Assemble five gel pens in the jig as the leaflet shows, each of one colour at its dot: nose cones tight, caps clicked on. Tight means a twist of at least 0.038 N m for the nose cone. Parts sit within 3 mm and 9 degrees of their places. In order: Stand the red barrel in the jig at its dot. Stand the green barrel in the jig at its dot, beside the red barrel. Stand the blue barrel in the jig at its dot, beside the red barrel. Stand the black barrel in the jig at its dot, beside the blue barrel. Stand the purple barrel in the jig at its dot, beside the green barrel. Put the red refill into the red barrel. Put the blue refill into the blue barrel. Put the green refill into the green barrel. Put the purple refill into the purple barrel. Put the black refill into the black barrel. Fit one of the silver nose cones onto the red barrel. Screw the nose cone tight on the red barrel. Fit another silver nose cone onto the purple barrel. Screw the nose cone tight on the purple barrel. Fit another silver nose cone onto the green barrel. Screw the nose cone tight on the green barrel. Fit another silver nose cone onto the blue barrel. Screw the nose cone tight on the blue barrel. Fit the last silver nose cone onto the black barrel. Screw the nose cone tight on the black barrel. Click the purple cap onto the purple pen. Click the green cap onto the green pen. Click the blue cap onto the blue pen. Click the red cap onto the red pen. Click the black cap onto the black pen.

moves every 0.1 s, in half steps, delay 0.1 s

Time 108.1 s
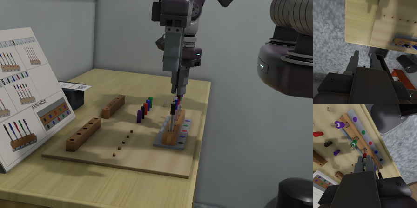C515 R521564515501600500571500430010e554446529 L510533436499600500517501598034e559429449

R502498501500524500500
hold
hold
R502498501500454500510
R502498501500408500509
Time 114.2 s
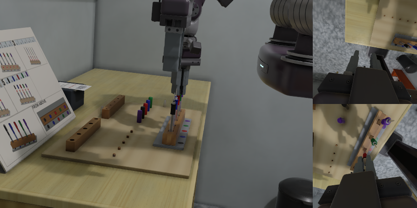C515 R521564515501600501596499527010e554447529 L510533436499600500517501598034e559429449

R502498501500614500500
R502500501500614500500
R502500501500614500500
R502500501499606502500
R502498501499568502500
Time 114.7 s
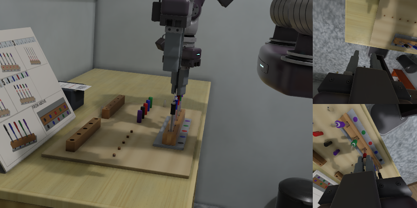C515 R521564515501600500572499430010e554447529 L510533436499600500517501598034e559429449

hold
R502500501500504500500
hold
hold
R502498501500452500510
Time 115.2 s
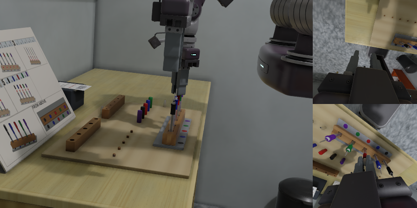C515 R521564515501600500556500417010e554447529 L510533436499600500517501598034e559429449

R502498501500406500509
R502500501500388500500
R504500502500386500500
R504498502500386500500
R504498502500386500500
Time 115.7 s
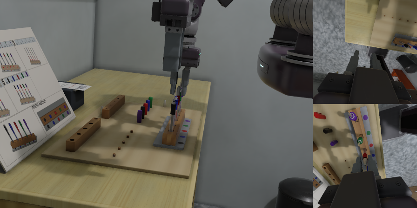C515 R521564515501600501600499498019e554447529 L510533436500600500517501598034e559429449

R502498501498386499500
R502498501498386499500
R502498501500386500500
R504498502500386500500
R502498501500386500500
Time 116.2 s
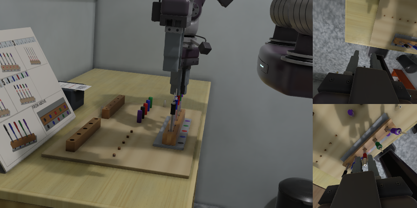C515 R521564515501600501552499585019e554447529 L510533436500600500517501598034e559429449

R501498503500386500500
R502500501500386500500
R504500502500386500500
R504498502500386500500
R502498501500386500500
